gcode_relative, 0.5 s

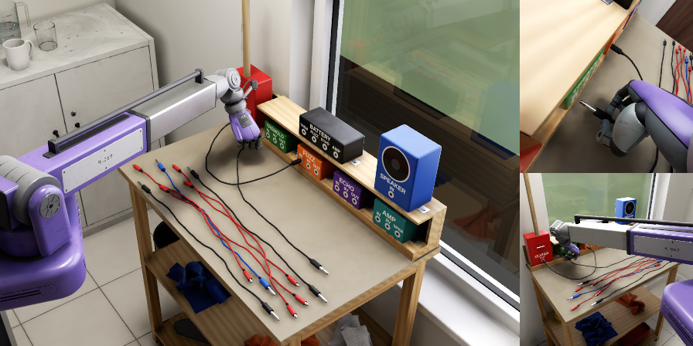R 675 442 877, 7 30 -95, 29 -92 -26, 0, tips 16 35 106, 19 56 103, 7 33 70, -8 28 65, -17 31 57. Base. Camera 227 -1182 2053, 22 76 -61, 96 -28 0

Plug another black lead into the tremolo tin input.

G91 G1 X10.3 Y4.0 Z0.1
